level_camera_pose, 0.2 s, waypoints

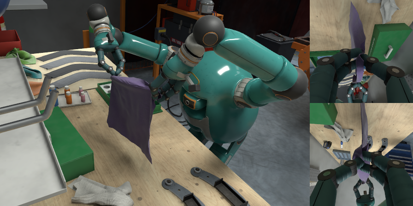R -113 378 832, 35 70 -62, 78 15 61, 0, tips 0 -3 142, 12 6 145, -12 3 144. L 32 355 644, -44 87 21, -76 -24 -60, 0, tips 0 4 143, 12 -7 145, -12 -7 146. Base. Camera 654, 4 51 86, 100 -7 0
R472595458535570438578515561000t500500500i500500500m500500500 L508589411456587521424476440000t500500500i500500500m500500500 B500500500

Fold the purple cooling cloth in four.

R472595458535570438579514560000t500505498i500493497m500496498 L508587411457588519424476440000t500493497i500507497m500508497
